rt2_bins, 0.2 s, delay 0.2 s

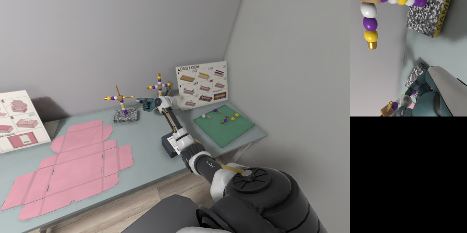R 715 -237 158, 67 73 14, 44 -24 -87, 10, tips 15 30 125, 15 65 126, 6 43 70, -10 41 62, -21 40 56. Base. Head -35 41. Camera 93 -53 628, 57 -43 -70, -58 -81 4

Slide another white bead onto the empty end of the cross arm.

0 134 127 132 126 129 130 239 128 128 128 128 128 128 128 128 129 128 128 128 128 127 129 128 128 128 128 128
